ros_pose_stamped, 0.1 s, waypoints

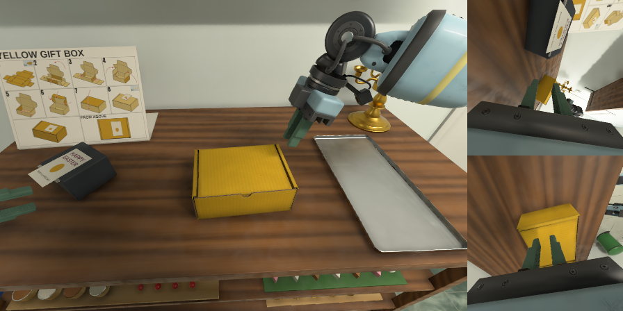R 569 -196 155, 1 30 -95, -100 3 0, 20. L 513 354 104, 58 -72 -38, 32 -23 92, 28. Base. Head -8 41. Camera 219 -12 429, 74 -11 -66, -14 -99 0
right_pose: {position: {x: 0.5691, y: -0.1958, z: 0.1548}, orientation: {x: -0.688, y: 0.709, z: 0.106, w: 0.110}}
right_gripper: {position: 0.0199}
left_pose: {position: {x: 0.5126, y: 0.3543, z: 0.1039}, orientation: {x: 0.767, y: 0.317, z: 0.158, w: 0.535}}
left_gripper: {position: 0.0281}
base: {forward: 0.0000, left: 0.0000, turn_left: 0.000}
head: {pan: -0.145, tilt: 0.722}

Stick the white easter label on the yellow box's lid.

right_pose: {position: {x: 0.5697, y: -0.1969, z: 0.1551}, orientation: {x: -0.688, y: 0.709, z: 0.106, w: 0.110}}
left_pose: {position: {x: 0.5172, y: 0.3648, z: 0.1040}, orientation: {x: 0.766, y: 0.323, z: 0.163, w: 0.531}}
left_gripper: {position: 0.0280}
base: {forward: -0.0007, left: -0.0003, turn_left: 0.000}
head: {pan: -0.148, tilt: 0.724}
